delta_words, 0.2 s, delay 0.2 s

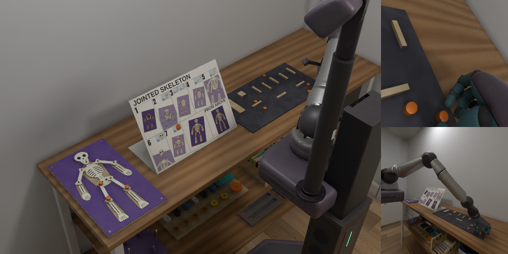R 596 1355 1823, -1 100 -1, 19 1 98, 12, tips 17 28 106, 18 66 108, 6 44 75, -10 41 65, -22 39 59. Base. Camera 1364, 0 66 75, 100 0 0

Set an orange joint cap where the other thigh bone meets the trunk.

R down 2 tipaway 0 close 2t500502500i500497500m500500500r500500500l501500499 B500500500
